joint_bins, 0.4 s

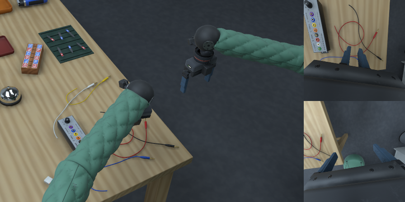R joints 98 41 -86 93 96 -99 53, 836 -203 161, 0 0 -100, 0 -100 0, 110. L joints 103 39 -97 103 87 -76 44, 830 101 125, 29 -11 -95, -36 -93 0, 22. Torso joints 466. Camera 83 742 1214, 51 -50 -70, -60 -79 12

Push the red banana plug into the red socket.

128 128 128 128 128 128 128 255 115 107 126 119 104 157 122 51 127
